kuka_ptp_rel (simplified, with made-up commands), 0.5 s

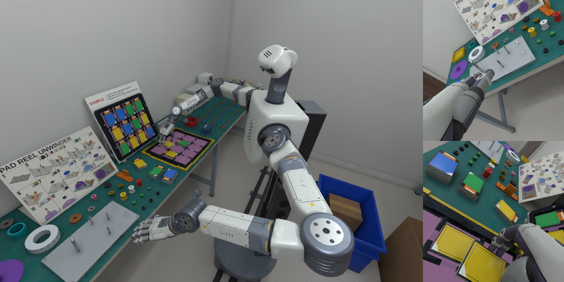R joints 79 61 -108 79 125 -34 -58, 577 -346 63, 2 -1 -100, 60 80 1, 55, tips 15 12 125, 24 81 125, 6 82 125, -10 41 60, -22 40 54. L joints 46 92 -62 119 71 -39 19, 460 400 172, 1 0 -100, -97 26 -1, 29, tips 56 -104 74, 27 -144 97, 4 -153 102, -18 -145 97, -40 -124 84. Torso joints 750. Base. Camera 347 797 854, -5 -83 -55, -100 2 6

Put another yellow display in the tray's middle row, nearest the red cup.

R: PTP_REL {A1 -3.57, A2 14.25, A3 2.00, A4 2.39, A5 8.43, A6 -8.80, A7 -21.36}
R: GRIP(39.8)
L: PTP_REL {A1 0.08, A2 0.05, A3 0.09, A4 0.02, A5 0.19, A6 -0.12, A7 -0.11}
L: GRIP(28.7)
SET_torso({t1 -1.1})
